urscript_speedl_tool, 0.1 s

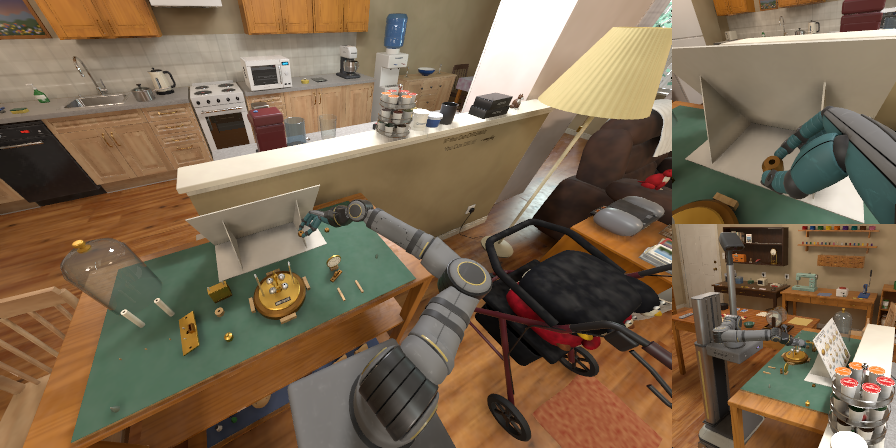R -112 528 531, -68 65 -35, -46 0 89, 9, tips 13 24 104, 13 53 106, 6 38 53. Base. Camera 708, 0 68 73, 100 0 0

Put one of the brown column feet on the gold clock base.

speedl(in_tool([0.103, -0.131, 0.128, 0.46, -0.01, -0.33]), a=5)
rq_move(255)
set_thumb([0.000, 0.000, 0.000])
set_index([0.000, 0.000, 0.000])
set_middle([0.000, 0.000, 0.000])
set_base([0.000, 0.000, 0.00])
